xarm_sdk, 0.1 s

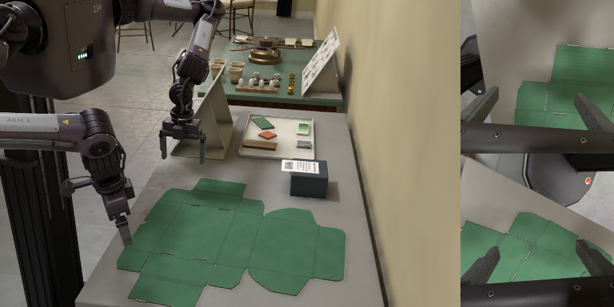R 319 -200 906, -5 29 -96, -69 68 24, 110. L 283 196 887, 0 0 -100, 99 13 0, 110. Base. Camera 885 -995 1546, -32 84 -44, 93 36 2
right.set_servo_cartesian([318.8, -200.0, 906.0, 166.0, 9.6, -136.8])
right.set_gripper_position(850)
left.set_servo_cartesian([283.5, 196.2, 886.9, 180.0, 0.0, 97.7])
left.set_gripper_position(850)
base.move(0.0, 0.0, 0.0)

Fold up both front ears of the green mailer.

right.set_servo_cartesian([319.9, -175.0, 901.5, 168.1, 11.1, -124.4])
left.set_servo_cartesian([283.7, 196.3, 887.1, 180.0, 0.0, 97.7])
